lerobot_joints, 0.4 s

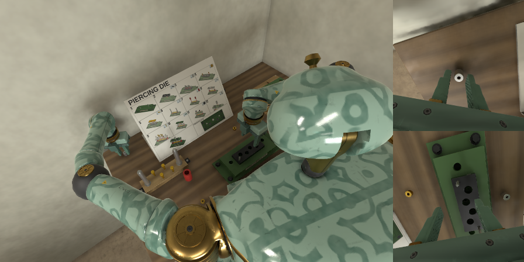R joints 94 27 -90 119 -131 109 -49, 395 -71 83, 0 0 -100, -97 -26 0, 58. L joints 95 48 -102 56 122 -90 19, 594 447 19, 0 0 -100, -26 -97 0, 27. Torso joints 273. Base. Camera -12 215 779, 60 -12 -79, -33 -94 -12
{"right_j1.pos": 94.5, "right_j2.pos": 27.4, "right_j3.pos": -90.5, "right_j4.pos": 119.0, "right_j5.pos": -131.5, "right_j6.pos": 109.4, "right_j7.pos": -48.7, "right_grip.pos": 53, "left_j1.pos": 95.0, "left_j2.pos": 47.9, "left_j3.pos": -101.5, "left_j4.pos": 56.0, "left_j5.pos": 122.0, "left_j6.pos": -89.7, "left_j7.pos": 19.3, "left_grip.pos": 25, "t1.pos": 272.9, "forward.pos": 0.0, "left.pos": 0.0, "turn_left.pos": 0.0}

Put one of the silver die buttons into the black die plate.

{"right_j1.pos": 97.7, "right_j2.pos": 32.7, "right_j3.pos": -90.3, "right_j4.pos": 104.2, "right_j5.pos": -127.2, "right_j6.pos": 108.2, "right_j7.pos": -68.1, "right_grip.pos": 32, "left_j1.pos": 95.0, "left_j2.pos": 47.7, "left_j3.pos": -101.5, "left_j4.pos": 55.7, "left_j5.pos": 122.2, "left_j6.pos": -90.0, "left_j7.pos": 19.2, "left_grip.pos": 0, "t1.pos": 274.2, "forward.pos": 0.0, "left.pos": 0.0, "turn_left.pos": 0.0}
